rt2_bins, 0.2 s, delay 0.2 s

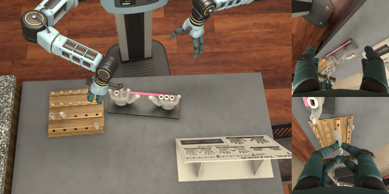R 491 -243 213, 9 -38 -92, 98 -13 16, 0, tips 19 -7 130, 19 9 131, -19 5 130, -19 -5 130. L 343 174 276, 15 -21 -97, 81 58 0, 112, tips 18 66 131, 19 -66 131, -19 -66 131, -19 66 131. Base. Camera 994 -103 1445, -35 6 -93, 16 99 0

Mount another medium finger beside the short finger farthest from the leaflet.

0 120 143 121 129 128 120 255 128 128 128 128 128 128 128 128 128 128 128 128 128 128 128 128 128 128 0 128 128 128 128 128 128 128 128 128 128 128 128 128 128 128
